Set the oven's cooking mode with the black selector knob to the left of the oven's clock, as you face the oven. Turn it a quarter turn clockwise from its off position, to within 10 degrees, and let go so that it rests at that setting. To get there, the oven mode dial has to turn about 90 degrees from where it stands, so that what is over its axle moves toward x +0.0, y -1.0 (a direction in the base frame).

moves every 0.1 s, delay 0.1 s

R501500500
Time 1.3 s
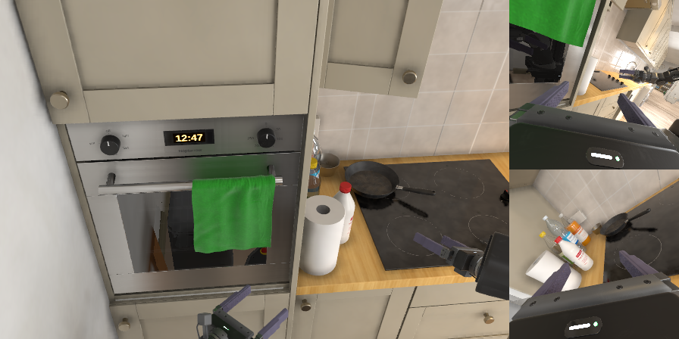C539 R628741476453529584584543532110e654664357 L511739422567507573574487434110e489729291

L496494500500499500500
L489486500500497501494
L480477500501494501500
L471468501502492501494
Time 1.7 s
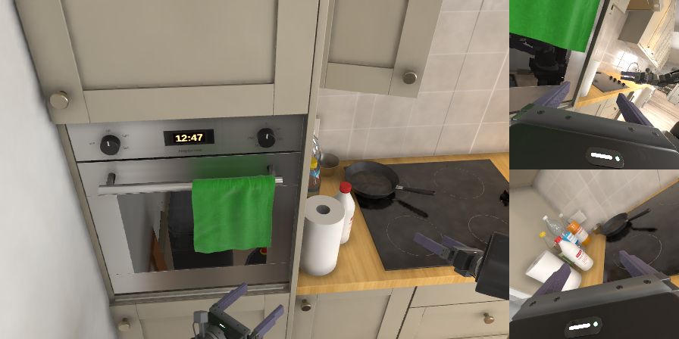C539 R628741476453529584584543532110e654664357 L508735422565507576576487436104e490728291

L466462501502491501500e507490496
L465460501501490501496e507489497
L465460501502490501500
L465460502502490501496
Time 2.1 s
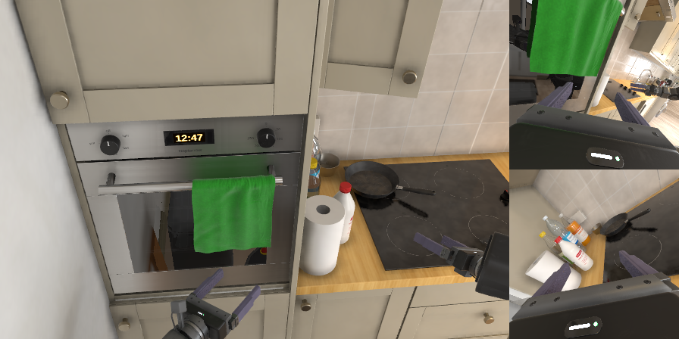C539 R628741476453529584584543532110e655664357 L492719422553507584584490447095e493722289

L464460502502490501500
L465461501502490501496e502486504
L465460502502490501500e501486505
L464460502502489501495e501484507
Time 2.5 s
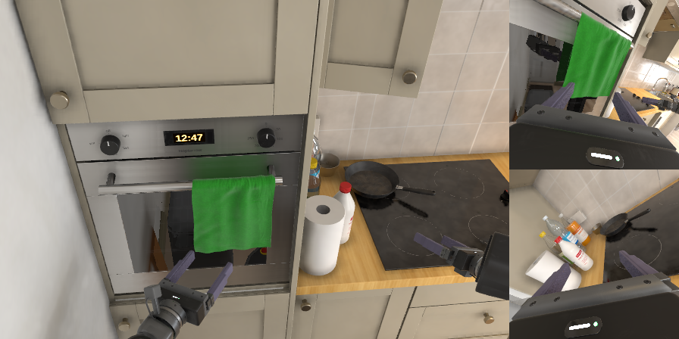C539 R628741476453529584584543532110e655664357 L476701422540506591592493460087e494715291

L464460502502489501500e500483509
L465461502502490501496
L465461503502490502500
L464460504502490502496
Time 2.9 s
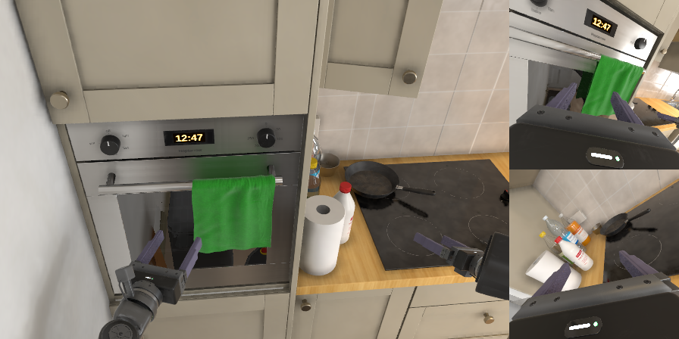C539 R628741476453529584584543532110e655664357 L460684423525505597597495475078e494707295

L465460505502490501500
L465460505502489501495
L465461506502489501500
L465461507502490501497e495483524
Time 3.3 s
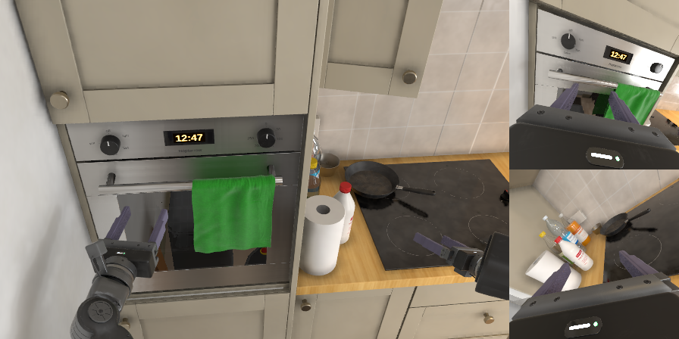C539 R628741476453529584584543532110e655664357 L444666425510503599599498490069e494697303

L466462510502490502500e494484526
L467465512502490502500e495483529
L475472514501492501500e497486526
L485483515501494500500
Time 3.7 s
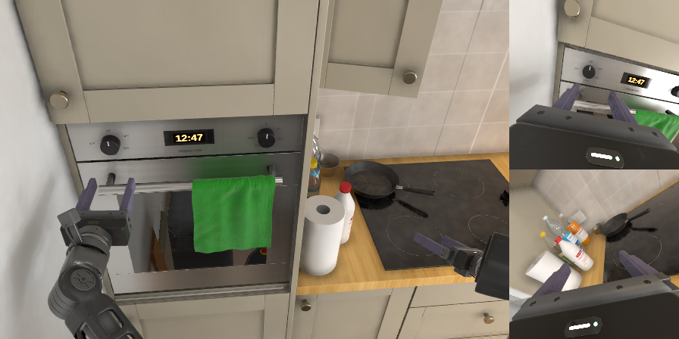C539 R628741476454529584584543532110e654665357 L429651430496501600600500504066e492689315

L493492511501496500500
L498497504501498501497
L500499499501499500497
L501500499500500500497
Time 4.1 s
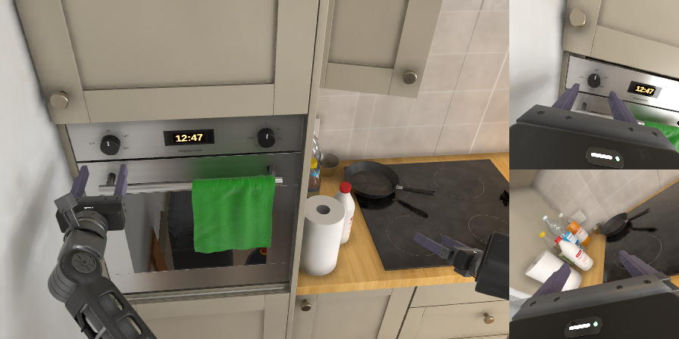C539 R628741477453529584584543532110e654664357 L426647434492500600600500508066e491686321

L501500499500500500500
L501499500500500500497
hold
hold
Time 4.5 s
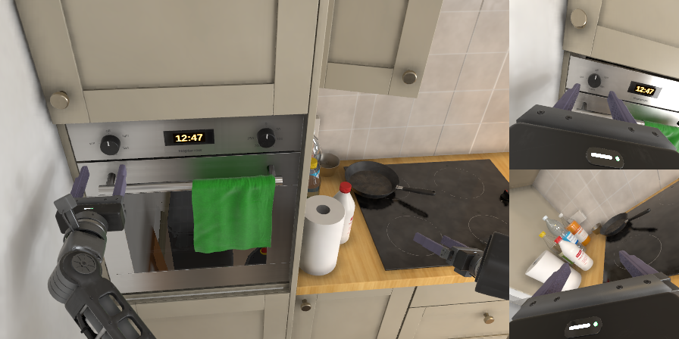C539 R628741476453529584584543532110e654664357 L425647434492500600600500508063e491686321

hold
hold
hold
L502499499
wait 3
L501497509
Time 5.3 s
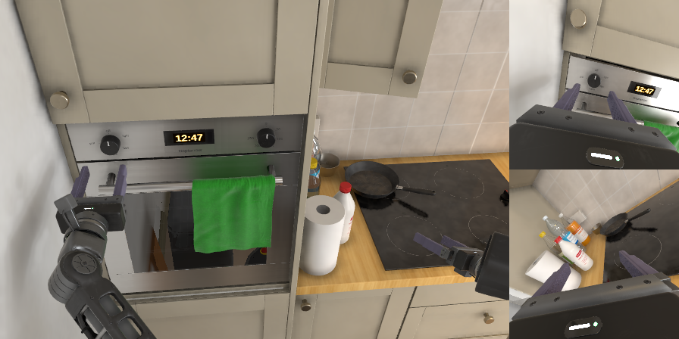C539 R628741476453529584584543532110e654664357 L426647433492500600600500508063e491686321

L500496519500500500496
L499496527
L498496530500499500494
L499497529
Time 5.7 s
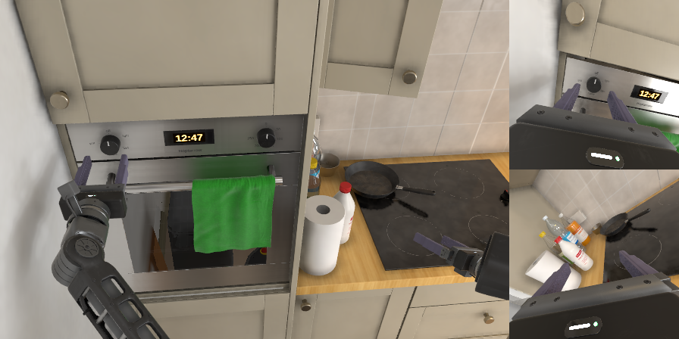C539 R628741476454529584584543532110e654664357 L425646442492500600600500508059e490685327

L500498526
L499498518
L500498511
L501499504
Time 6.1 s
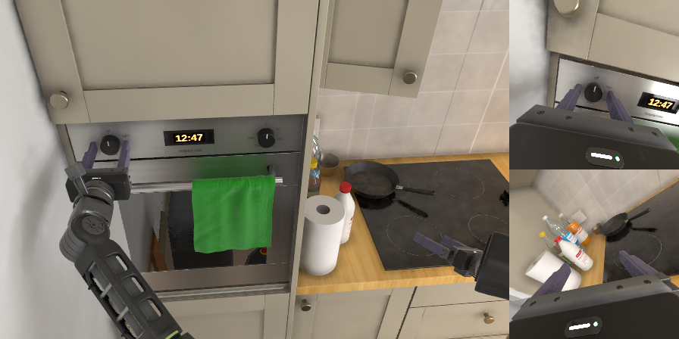C539 R628741477454529584584543532110e654664357 L424646453491500600600500509057e488684336

L501499501
hold
L501499499500500501472
hold
hold
